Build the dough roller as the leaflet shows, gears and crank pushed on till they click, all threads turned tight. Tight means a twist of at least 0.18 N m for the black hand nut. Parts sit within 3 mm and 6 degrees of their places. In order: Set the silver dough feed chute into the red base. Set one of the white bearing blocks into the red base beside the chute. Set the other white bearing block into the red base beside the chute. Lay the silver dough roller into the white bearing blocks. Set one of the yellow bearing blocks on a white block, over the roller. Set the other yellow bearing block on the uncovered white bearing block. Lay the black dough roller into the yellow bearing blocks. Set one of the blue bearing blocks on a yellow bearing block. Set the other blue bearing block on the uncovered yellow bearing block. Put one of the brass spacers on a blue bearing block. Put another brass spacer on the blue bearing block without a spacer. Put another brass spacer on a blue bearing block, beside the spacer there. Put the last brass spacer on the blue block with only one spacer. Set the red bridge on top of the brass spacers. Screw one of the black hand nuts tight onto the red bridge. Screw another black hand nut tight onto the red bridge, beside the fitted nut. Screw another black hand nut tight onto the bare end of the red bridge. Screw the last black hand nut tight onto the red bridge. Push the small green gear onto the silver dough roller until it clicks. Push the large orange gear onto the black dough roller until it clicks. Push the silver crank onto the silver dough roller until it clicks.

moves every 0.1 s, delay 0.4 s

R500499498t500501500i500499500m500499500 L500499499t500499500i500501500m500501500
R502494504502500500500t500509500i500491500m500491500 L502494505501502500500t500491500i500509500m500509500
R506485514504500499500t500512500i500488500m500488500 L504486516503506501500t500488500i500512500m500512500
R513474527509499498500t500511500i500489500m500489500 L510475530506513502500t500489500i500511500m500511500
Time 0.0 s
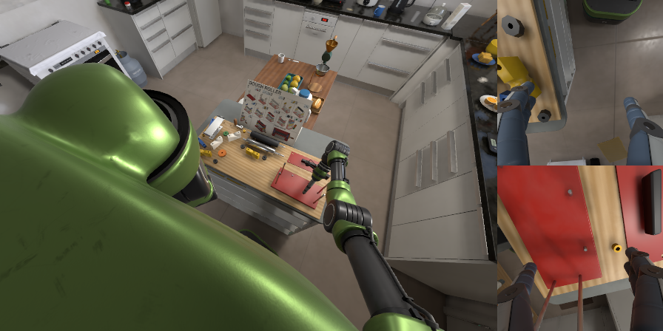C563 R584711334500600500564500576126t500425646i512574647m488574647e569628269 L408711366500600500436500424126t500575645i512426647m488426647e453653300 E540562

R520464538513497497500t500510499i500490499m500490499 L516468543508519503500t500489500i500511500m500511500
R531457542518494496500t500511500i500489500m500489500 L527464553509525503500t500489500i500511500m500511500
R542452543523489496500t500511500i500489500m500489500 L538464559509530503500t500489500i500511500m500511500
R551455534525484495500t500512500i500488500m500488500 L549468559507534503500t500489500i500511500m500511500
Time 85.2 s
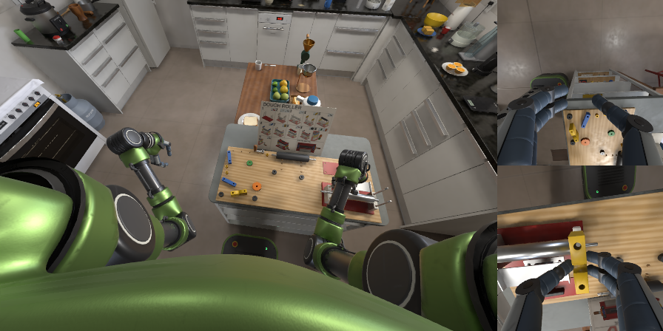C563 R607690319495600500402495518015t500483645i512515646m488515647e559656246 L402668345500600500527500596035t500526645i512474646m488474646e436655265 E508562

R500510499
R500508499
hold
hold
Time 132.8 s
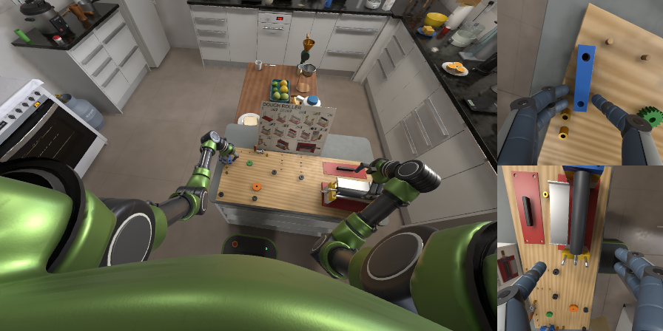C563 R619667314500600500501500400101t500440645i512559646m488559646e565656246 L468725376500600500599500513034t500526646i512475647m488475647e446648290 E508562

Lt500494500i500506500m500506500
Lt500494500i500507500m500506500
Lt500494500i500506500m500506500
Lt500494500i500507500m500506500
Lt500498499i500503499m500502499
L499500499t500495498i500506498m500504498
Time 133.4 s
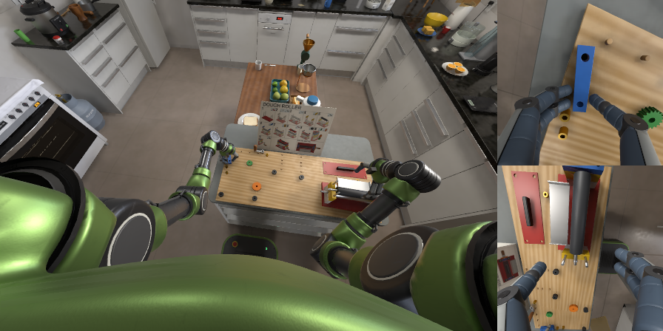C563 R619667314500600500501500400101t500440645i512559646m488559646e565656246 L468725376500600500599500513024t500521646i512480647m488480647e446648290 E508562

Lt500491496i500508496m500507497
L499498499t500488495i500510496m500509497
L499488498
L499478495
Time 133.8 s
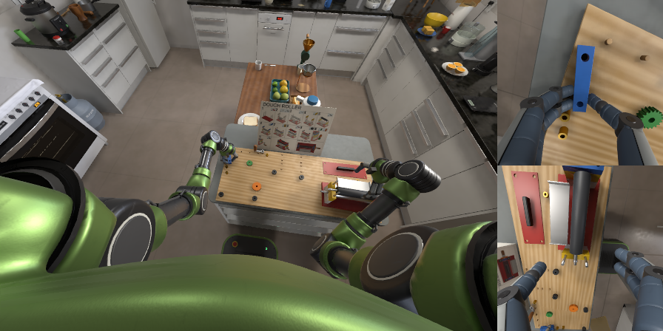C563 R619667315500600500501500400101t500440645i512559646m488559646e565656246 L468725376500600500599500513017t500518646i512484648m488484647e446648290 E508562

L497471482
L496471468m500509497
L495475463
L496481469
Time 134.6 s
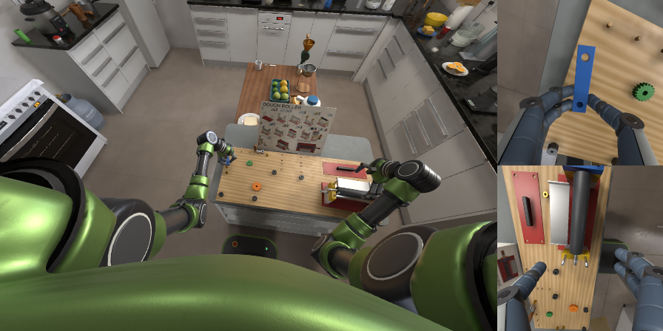C563 R619667314500600500501500400101t500440645i512559646m488559646e565656246 L467714367500600501599500513015t500516645i512485647m488484647e446652279 E508562

hold
hold
hold
L499499498
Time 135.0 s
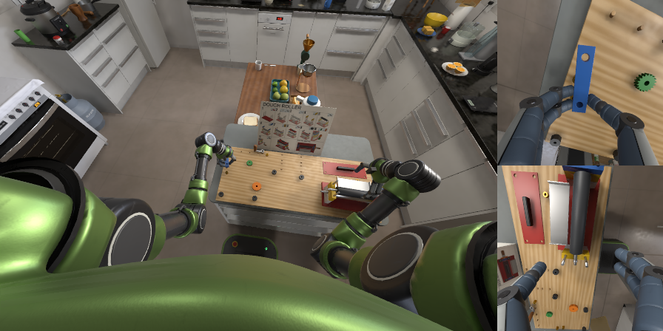C563 R619667315500600500501500400101t500440645i512559646m488559646e565656246 L466713364500600500599500513015t500516645i512485647m488484647e445654275 E508562

L499499498
hold
hold
hold
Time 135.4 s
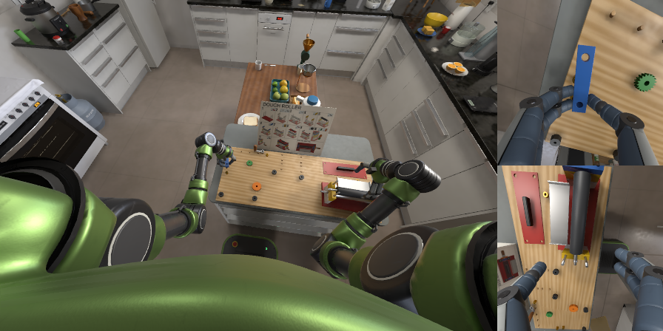C563 R619667315500600500501500400101t500440645i512559646m488559646e565656246 L466713364500600500599500513015t500516645i512485647m488484647e445654275 E508562

hold
B500498500
B500492500
B500482500
B500472500
B501463500
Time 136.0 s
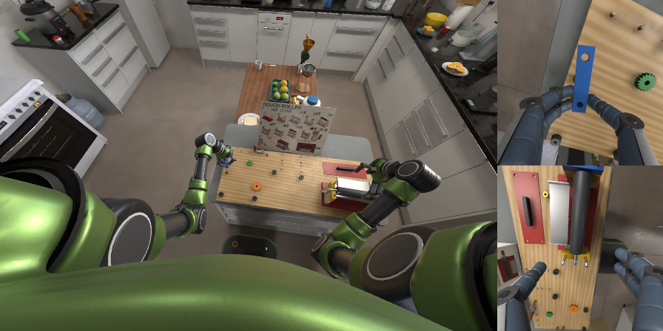C563 R619667315500600500501500400101t500440645i512559646m488559646e565656246 L466713363500600500599500513015t500516645i512485647m488484647e445654275 E508562

L505498498500500501500 B501455500
B501448501
B500442501
B501438501
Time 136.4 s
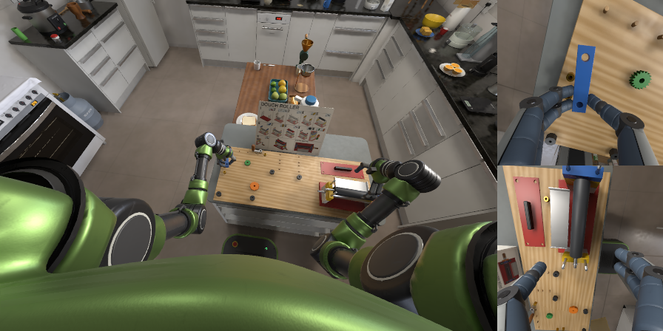C563 R620666314501600500501500400101t500440645i512559646m488559646e568656246 L467713363501600500599499513015t500516645i512485647m488484647e448654274 E508562

B501436500
B501435500
B500434500
B501435501
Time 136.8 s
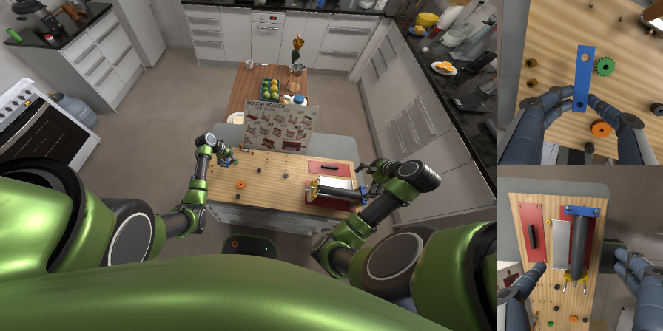C563 R619667315500600500501500400101t500440645i512559646m488559646e565656246 L466713363500600500599500513015t500516645i512485647m488484647e446654274 E508562

B501439501
B501444500
B500450500
B500457500
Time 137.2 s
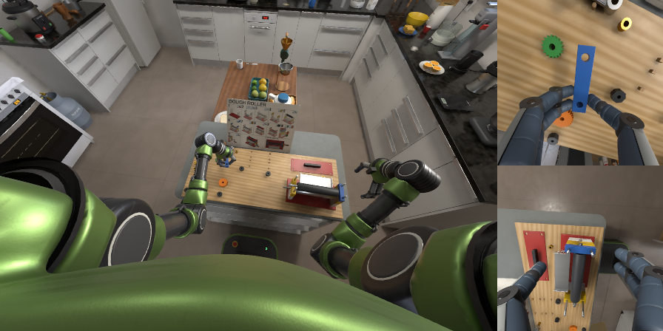C563 R619667315500600500501500400101t500440645i512559646m488559646e565656246 L466713363500600500599500513015t500516645i512485647m488484647e445654275 E508562

B500465501
R497498499 B501474500
B501483500
hold
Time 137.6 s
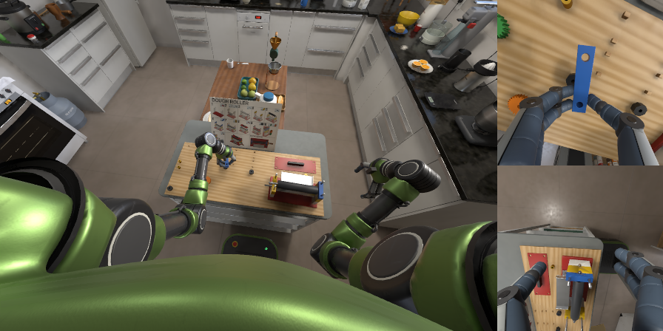C563 R618667315500600500501500400101t500440645i512559646m488559646e564656246 L465713363499600500599501513015t500516645i512485647m488484647e444654275 E508562

hold
hold
hold
hold
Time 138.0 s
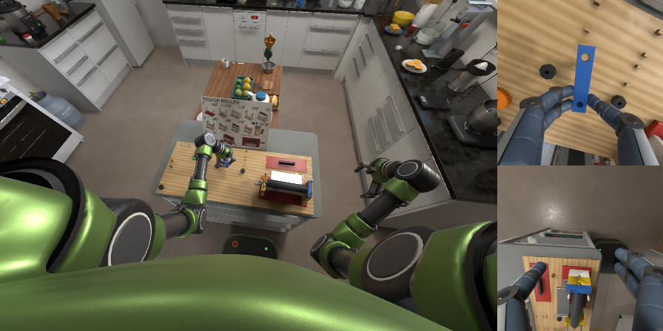C563 R618667315500600500501500400101t500440645i512559646m488559646e564656247 L465713364500600500599500513015t500516645i512485647m488484647e444654275 E508562

hold
hold
hold
hold
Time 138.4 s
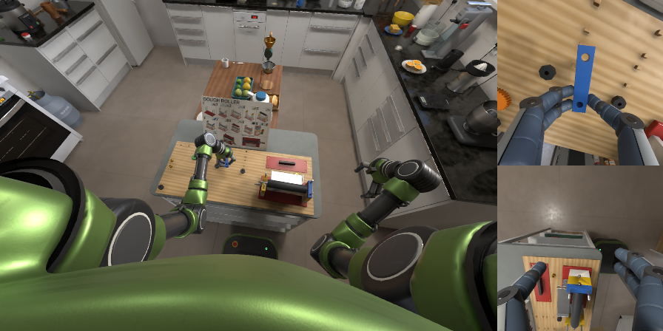C563 R619667315500600500501500400101t500440645i512559646m488559646e566656246 L466713363500600500599500513015t500516645i512485647m488484647e446654274 E508562

hold
L507493492500502500500
L517486483500505500500
L530477472500507500500
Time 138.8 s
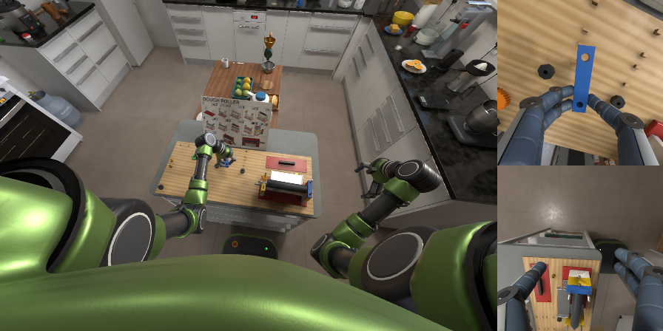C563 R619667315500600500501500400101t500440645i512559646m488559646e565656246 L466713363500600500599500513015t500516645i512485647m488484647e445654275 E508562

L537471466500508500500
L543467460500508500500
L544465459500508499500
L545465458500508499500
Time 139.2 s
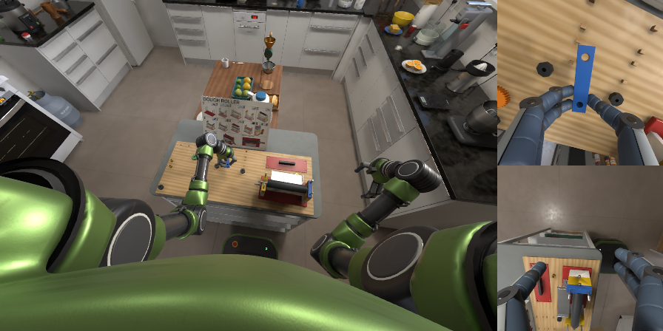C563 R619667315500600500501500400101t500440645i512559646m488559646e566656246 L469711361500600500599500511015t500516645i512485647m488484647e446654273 E508562

L545465458500508499500
L545465459500508499500
L545465459499508499500
L544466460499508499500
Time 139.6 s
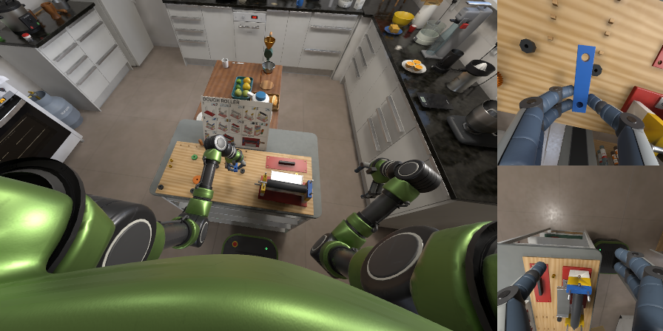C563 R619667315500600500501500400101t500440645i512559646m488559646e565656247 L482701349499600500600501501015t500516645i512485647m488484647e447656265 E508562

L541469462499508500500
L531482471500507500500
L519495481500505500500
L508503491500503499500
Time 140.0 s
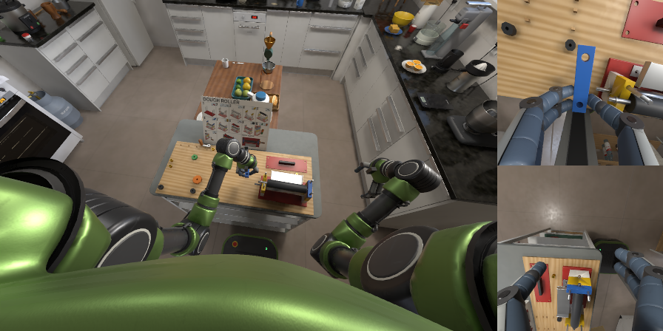C563 R619667315500600500501500400101t500440645i512559646m488559646e565656247 L498689336500600501600500492015t500516645i512485647m488484647e448656260 E508562

hold
hold
hold
hold
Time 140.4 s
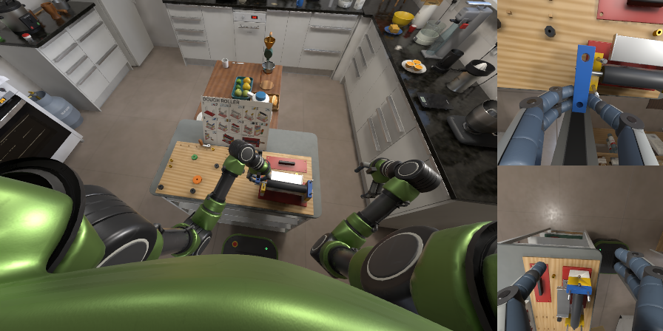C563 R619667315500600500501500400101t500440645i512559646m488559646e565656247 L509681325499600501599501483015t500516645i512485647m488484647e449656259 E508562

hold
hold
hold
hold
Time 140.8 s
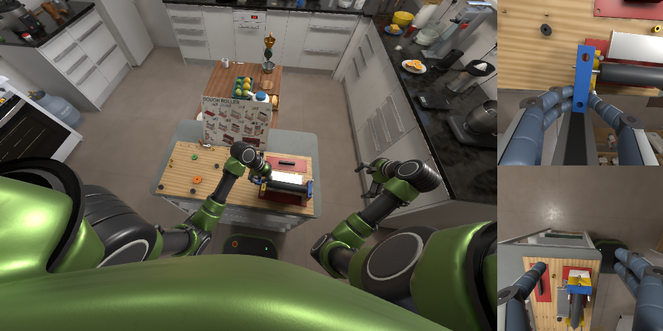C563 R619667315500600500501500400101t500440645i512559646m488559646e565656247 L510682324500600500598500482015t500516645i512485647m488484647e449656259 E508562

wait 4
L508500498500500501500
L515500496501499502500
L519501496502499503500
L515502496
L509504497
L503506498
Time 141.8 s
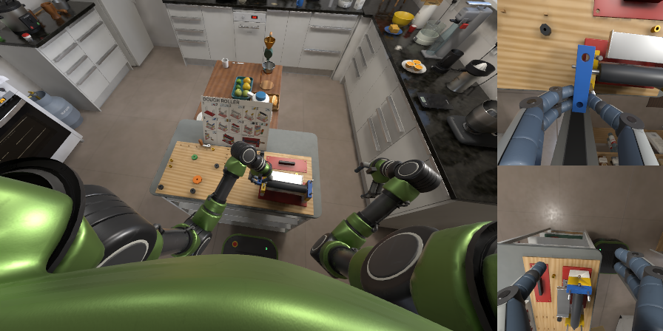C563 R619667315500600500501500400101t500440645i512559646m488559646e565656247 L512682324500600500598500482015t500516645i512485647m488484647e450656259 E508562

L500508499
L498511499t500490497i500510496m500510496
L499514499
L499516499
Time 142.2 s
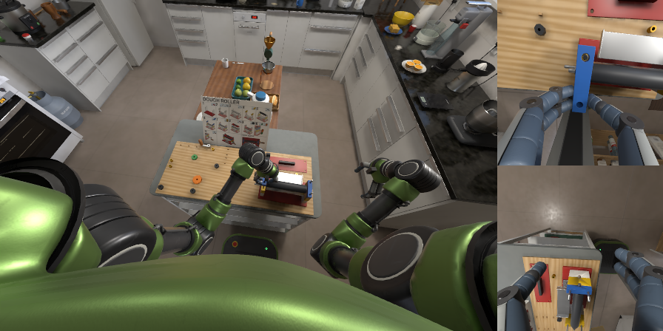C563 R619667315500600500501500400101t500440645i512559646m488559646e565656247 L517684323497600502599503483015t500516645i512485647m488484647e451656260 E508562

L499512499
hold
hold
hold
